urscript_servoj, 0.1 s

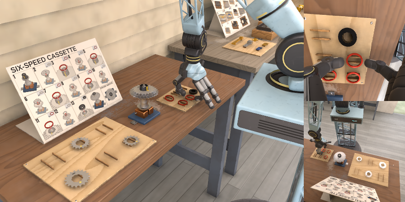R joints -6 41 -32 136 73 21 99, 465 -162 11, 1 0 -100, -99 15 -1, 48, tips 0 -36 158, 30 125 156, 0 35 160, -30 125 157. Torso joints 550. Camera 19 995 693, 42 -76 -50, -87 -49 0
servoj([-0.1111, 0.7213, -0.5498, 2.3755, 1.2671, 0.3726, 1.7264])
rq_move(175)
set_thumb([0.000, -0.036, 0.158])
set_index([0.030, 0.125, 0.156])
set_middle([0.000, 0.035, 0.160])
set_ring([-0.030, 0.125, 0.157])
set_torso([0.550])

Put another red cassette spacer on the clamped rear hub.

servoj([-0.1103, 0.7201, -0.5492, 2.3763, 1.2677, 0.3724, 1.7253])
rq_move(182)
set_thumb([0.000, -0.034, 0.158])
set_index([0.030, 0.125, 0.157])
set_middle([0.000, 0.031, 0.160])
